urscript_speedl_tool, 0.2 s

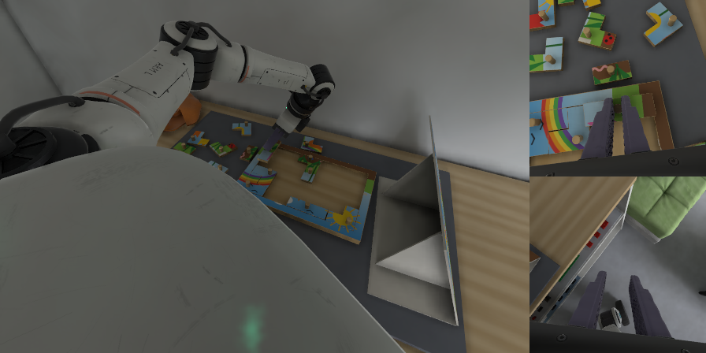R 393 266 -135, 25 97 3, 10 0 -100, 34. L 15 496 601, -42 88 21, 45 0 89, 12. Base. Head 55 47. Camera 570, 0 73 68, 100 0 0

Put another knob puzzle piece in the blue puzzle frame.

speedl(in_tool([0.000, 0.000, 0.000, 0.00, 0.00, 0.00]), a=5) # right
rq_move(187) # right
speedl(in_tool([-0.032, -0.004, 0.061, 0.00, 0.01, -0.02]), a=5) # left
rq_move(255) # left
set_base([0.000, 0.000, 0.00])
set_head([0.00, 0.00])
